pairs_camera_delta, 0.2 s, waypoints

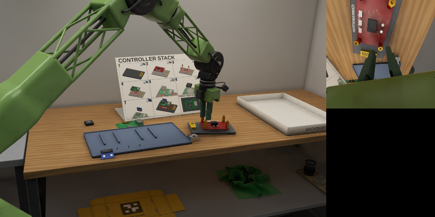R 175 43 1445, -1 94 33, 53 29 -80, 27. Base. Camera 1402, 2 -94 -33

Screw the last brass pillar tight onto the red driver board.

position x=+0 y=+12 z=+4 rotation rx=-0.1 ry=-0.2 rz=+0.5 grip=-6
